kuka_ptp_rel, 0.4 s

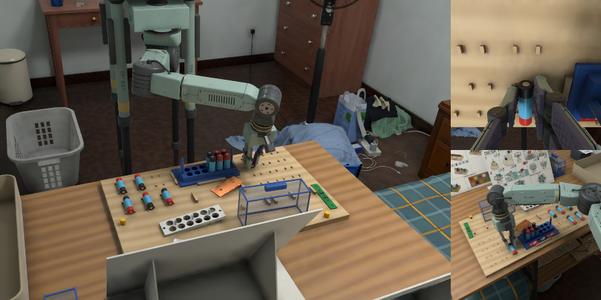R joints 26 100 -93 86 -67 96 57, 710 167 44, -26 -2 -97, 5 -100 0, 18. Torso joints 587. Base. Camera 1818 -359 833, -79 31 -53, 34 94 4

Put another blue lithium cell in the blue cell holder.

PTP_REL {A1 -0.04, A2 0.26, A3 0.22, A4 -0.02, A5 0.24, A6 0.21, A7 0.10}
GRIP(12.4)
